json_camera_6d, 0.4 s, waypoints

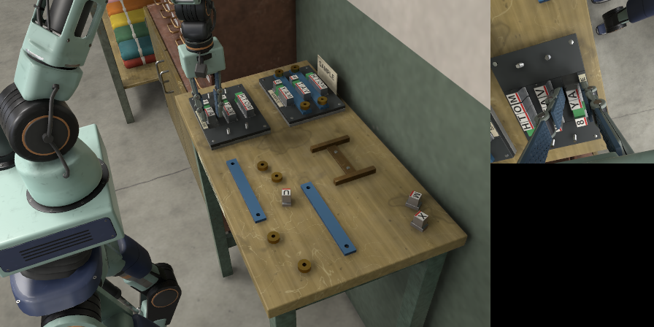R -89 -136 1200, 8 73 68, -94 28 -19, 30. Base. Camera 1622, -9 -73 -68
{"arm": {"position": [-0.089, -0.136, 1.200], "rotation": [0.330, 0.620, -0.711, -0.940, 0.281, -0.191], "gripper": 0.030}, "base": [0.000, 0.000, 0.000]}

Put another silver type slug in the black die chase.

{"arm": {"position": [-0.062, -0.138, 1.170], "rotation": [0.277, 0.641, -0.716, -0.957, 0.249, -0.147], "gripper": 0.030}, "base": [0.000, 0.000, 0.000]}
